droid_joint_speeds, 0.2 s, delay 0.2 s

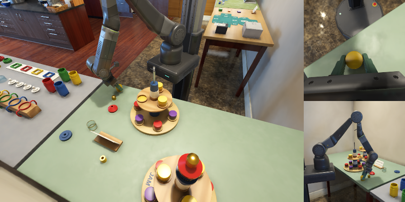R joints 12 58 93 -1 54 -1, 417 -144 30, -42 7 -91, 17 99 0, 43. Torso joints 458. Base. Camera 799 498 626, -51 -48 -72, -66 75 -3

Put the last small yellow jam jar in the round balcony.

[-0.01, -0.06, 0.01, 0.00, 0.05, 0.00, 0.73, 0.000, 0.000, 0.000, 0.00]
